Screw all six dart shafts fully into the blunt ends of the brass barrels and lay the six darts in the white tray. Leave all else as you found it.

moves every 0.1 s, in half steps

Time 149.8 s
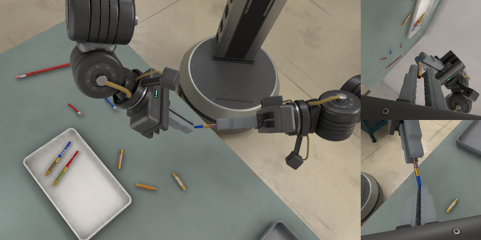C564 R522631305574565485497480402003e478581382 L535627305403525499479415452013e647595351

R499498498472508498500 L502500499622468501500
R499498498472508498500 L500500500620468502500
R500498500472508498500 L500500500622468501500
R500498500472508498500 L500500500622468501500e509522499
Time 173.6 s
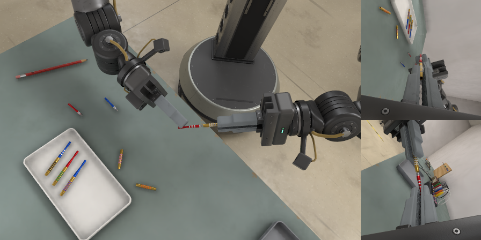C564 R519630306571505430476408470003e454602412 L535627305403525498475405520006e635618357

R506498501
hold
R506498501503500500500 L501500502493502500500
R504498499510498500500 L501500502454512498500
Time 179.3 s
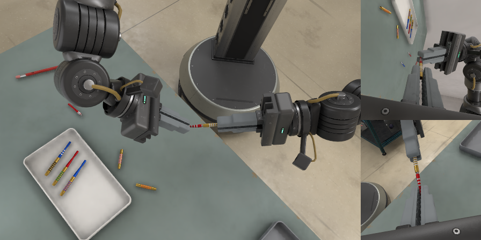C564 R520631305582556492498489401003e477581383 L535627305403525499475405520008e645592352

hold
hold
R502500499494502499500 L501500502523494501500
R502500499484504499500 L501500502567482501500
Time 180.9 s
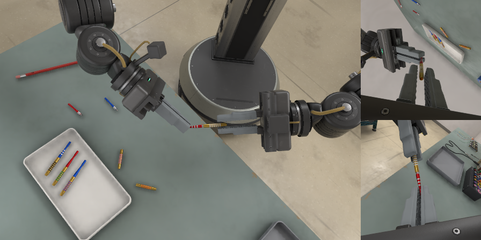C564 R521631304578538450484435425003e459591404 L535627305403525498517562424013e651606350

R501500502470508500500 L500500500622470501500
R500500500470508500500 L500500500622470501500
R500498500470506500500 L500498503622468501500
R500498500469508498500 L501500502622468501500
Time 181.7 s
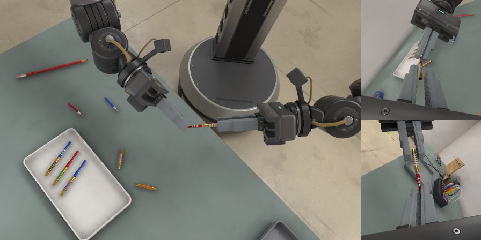C564 R520631304572513432477412459003e454600411 L535627305403525499516567573013e645615352

R500500500470508500500 L500500500619468500500
R502500499470506500500 L500502500620468502500
R503500500476506498500 L501500502596476502500
L501500502553488501500
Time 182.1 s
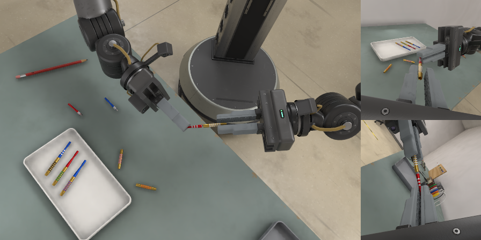C564 R520631304569499428475406477003e455605411 L535627305403525498497497600013e641618354

hold
R501498502498500501500 L500496500502500499500
L500500500500500500487
R500500500 L500500500
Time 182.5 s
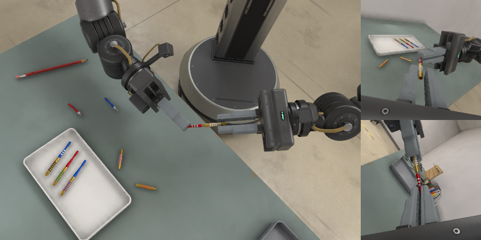C564 R520630305568498427475405480003e455606411 L535627305403525499496489599013e640617354

hold
hold
hold
hold
R500500500507498500500 L500498500474506499500
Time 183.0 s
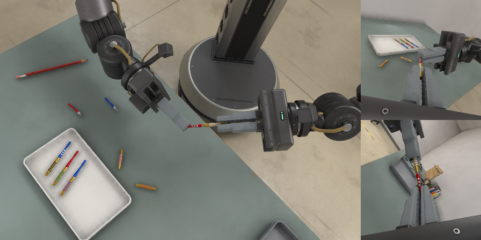C564 R520630305568498427475405480003e455606411 L535627305403525499496490599006e641617354

R500500500517496500500 L502498499433516499500
R500500500526494501500 L503498500397526498500
R501500502530492500500 L503498500383530499500
R500500500530492500500 L501498502380532498500
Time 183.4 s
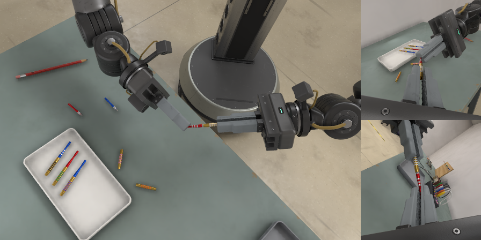C564 R521631305571508430477409465003e454602411 L535627305403525498510545589006e644616353

R500500500530494500500e504466492 L500498500377532498500
R500500500530494500500 L501500502377532498500
R502500499530492500500 L503500500378532499500
R502500499530492500500 L503500500380530498500
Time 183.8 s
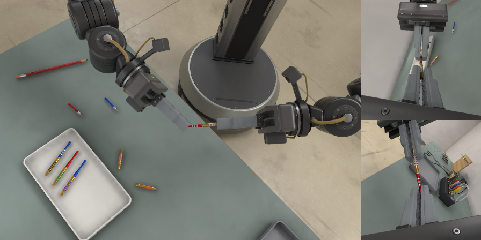C564 R521631305575522437479418447003e455597410 L535627305403525498524594525006e648613351

R500500500530494500500 L500500500378530499500
R500500500530494500500 L501498502379532497500
R501498502530494500500 L501498502380532498500
R502498499530492500500 L502498499380532498500e506462495
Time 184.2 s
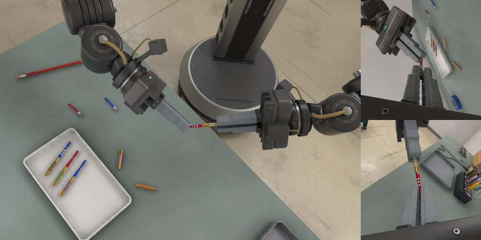C564 R521631305578534447483431430003e457592406 L535627305403525498522580444006e651608350

R500500500530494500500 L500500500380532498500
R502500499530492500500 L503500500377532498500
R500500500530494500500 L501500502380532498500
R500500500530494500500 L501500502380532498500
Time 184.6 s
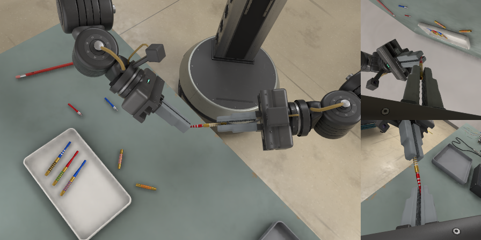C564 R521631305580544459487446417003e461588401 L535627305403525498505514401006e651602350

R500500500530494500500 L500500500380532498500
R500498500529492499500 L500500500380532498500
R500500500530492500500 L503500500380532498500
R502500499530492500500 L503500500380532498500
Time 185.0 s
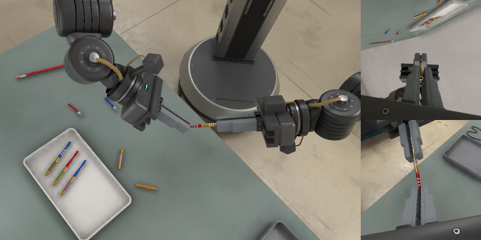C564 R521631305582551473492464407003e467584394 L534627305403525498486438423006e649597351

R503500500530494500500 L503500500380532498500
R500500500530494500500 L500500500380532498500
R500500500530494500500 L500500500380532498500
R500500500524494500500 L500500500403526499500
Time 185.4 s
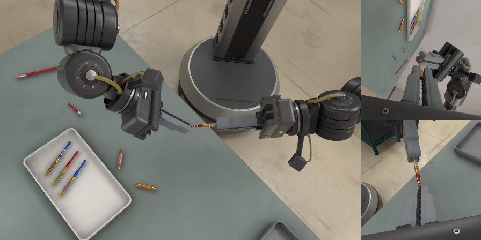C564 R521631305582556488497484401003e474582386 L534627305403525498475403496006e645593352

L503500500447514499500
hold
hold
hold
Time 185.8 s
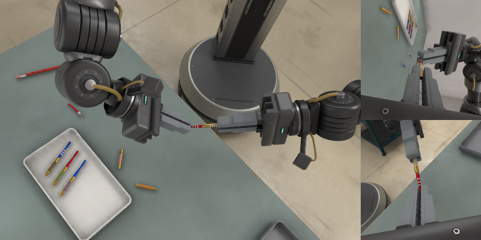C564 R521631305583556492498489401003e477581383 L535627305403525498475405520006e644592353

L500500500500500500510
L500500500500500500507
hold
hold
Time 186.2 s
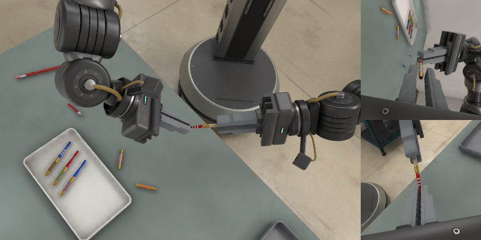C564 R521631305583556492498489401003e477581383 L535627305403525498475405520016e644592353

L501498502508498501500
R500498500490502500500 L500498500546490502500
R500500500477506499500 L500500500587478501500
R500498500470508500500 L500500500614470501500
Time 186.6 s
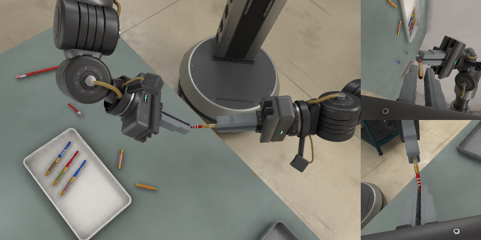C564 R521631305582555487497483402003e474582386 L535627305403525499475403492013e645593352

R500498503470508500500 L501500502620468502500
R500496500470508500500 L503500500620468502500
R500500500470508500500 L504500499622468501500
R500498500470508500500 L500498500622470501500
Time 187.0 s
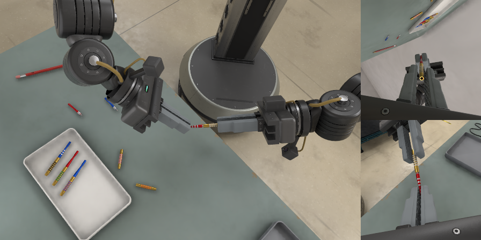C564 R521631305581551472491464407003e466585394 L535627305403525498486441421013e650597351

R500500500470508500500 L498498501620470502500
R500498500469508498500 L500500500620468502500
R500500500469508498500 L503500500622468501500
R500498500470508500500 L500500500620468502500
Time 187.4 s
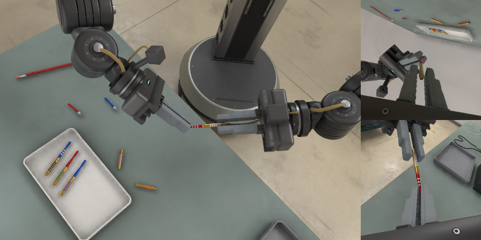C564 R521631305580543458486445417003e461589401 L535627305403525499506517402013e651603350

R500500500470508500500 L500500500620468502500
R500498500470508500500 L500500500620468502500
R500500500470508500500 L500498500620470502500
R501500502470508500500 L500500500619470500500e489518505
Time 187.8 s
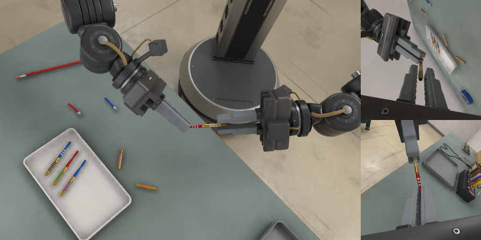C564 R521631304578535448483432429003e457593407 L535627305403525498521577440013e651609350

R500500500470508500500 L501500502619470500500
R500498500470506500500 L501498502619470500500
R500500500470506500500 L501502502620470502500
R500498500470508500500 L500500500620468502500
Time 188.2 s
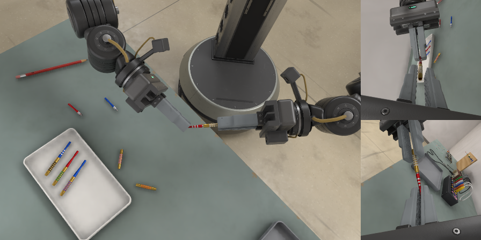C564 R521631304575522437479418447003e455598410 L535627305403525499523593528013e648613351

R500500500470508500500 L500500500620468502500
R498498501469508498500 L500498500622470501500
R501500502469508498500 L500498500620470502500
R501500502470508500500 L498500501622470501500
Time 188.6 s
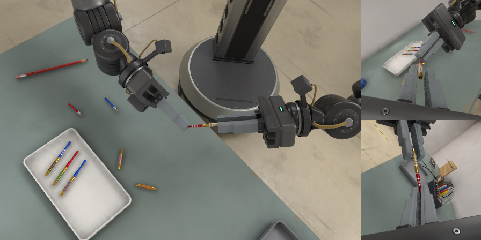C564 R521630304571508430476409466003e454603411 L535627305403525498509542590013e644616353

R500500500473508500500 L500500500612472501500
R500498500480504500500 L500498500574482500500
L501500502534492500500
hold
